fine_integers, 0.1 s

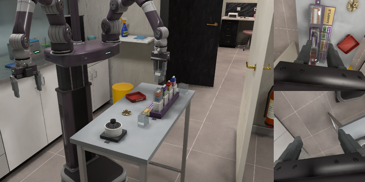R 246 -496 261, 0 0 -100, 0 100 0, 94. L 485 164 238, 0 -1 -100, -98 -21 0, 41. Base. Camera 1335 -962 696, -62 68 -38, 74 67 -1
24563,-49619,26084,3,-31400,-38,9400,48475,16398,23761,24371,-19694,181,4127,0,0,0

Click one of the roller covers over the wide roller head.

24570,-49621,26078,3,-31407,-36,9400,49400,19143,22281,25026,-18990,17,2804,3,-4,0
